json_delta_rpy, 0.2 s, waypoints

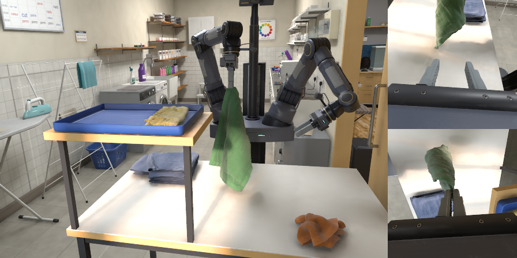R 528 -61 1246, 17 0 -99, 99 1 17, 3. L 502 213 1051, 1 -82 -57, -100 -1 0, 48. Base. Camera 1798 93 1415, -94 -23 -27, -23 97 -3

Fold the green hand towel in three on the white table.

{"right": {"position": {"x": 0.0, "y": 0.0, "z": 0.1}, "rotation": {"roll": 0.0, "pitch": 0.0, "yaw": -0.1}, "grip": 0.04}, "left": {"position": {"x": 0.0, "y": 0.1, "z": 0.0}}, "base": {"forward": 0.0, "left": 0.1, "turn_left": 0.0}}
